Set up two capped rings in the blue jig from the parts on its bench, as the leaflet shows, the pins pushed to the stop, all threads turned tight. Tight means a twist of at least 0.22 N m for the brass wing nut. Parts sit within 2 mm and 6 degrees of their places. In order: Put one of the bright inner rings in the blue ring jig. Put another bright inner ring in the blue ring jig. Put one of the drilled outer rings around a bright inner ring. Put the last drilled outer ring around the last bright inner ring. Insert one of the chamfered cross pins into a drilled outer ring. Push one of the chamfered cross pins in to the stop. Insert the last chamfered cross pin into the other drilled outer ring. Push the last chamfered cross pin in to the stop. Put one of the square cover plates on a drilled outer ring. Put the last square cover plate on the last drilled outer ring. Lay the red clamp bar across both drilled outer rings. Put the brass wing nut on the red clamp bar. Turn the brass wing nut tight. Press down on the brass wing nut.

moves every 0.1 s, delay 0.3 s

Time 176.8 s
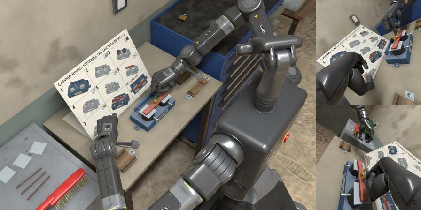C552 R505759469470594484419466453000t521544580i517549625m506543575r490540566l477539560e598682518 L462757423499591541505541409009t517470606i518436608m506456574r490460566l479461559e484729307

R502498503i502489496
R501491504i502490496
R501485504i502492496
R505481509500501500500i501494497
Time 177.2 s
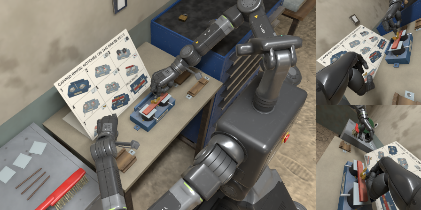C552 R505759470470594483419466452000t521543580i518544623m506543575r490540566l477539560e598681518 L462756423499591541505541409009t517470606i518436608m506456574r490460566l479461559e484729307

R511483518500504501500i499502501
R520488530500507501500i498507503
R528493539499510502500i498505502
R532495544499512502500i499503501
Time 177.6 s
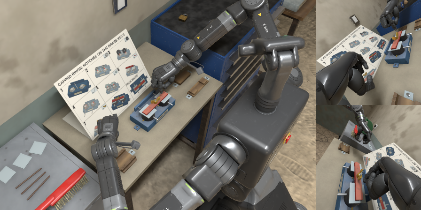C552 R507753473470594483418465454000t521543580i520539621m506543575r490540566l477539560e602675517 L462756423499591541505541409009t517470606i518436608m506456574r490460566l479461559e484730308

R533497543499512502500i499502501
R528497538500510502500e545508501
R524498533500508501500i499502501e539512500
R522498530500508501500i500502501e539517499
